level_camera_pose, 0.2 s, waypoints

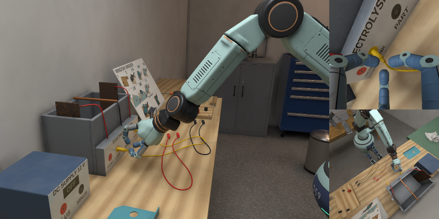R -115 408 823, -67 66 33, 67 73 -13, 19, tips 0 -18 133, 15 8 132, -16 9 132. Camera 470, 0 31 95, 100 -1 0
R471602456433566533567573487019t500500500i500500500m500500500

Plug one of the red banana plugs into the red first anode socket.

R476600460435567537566573482019t500499499
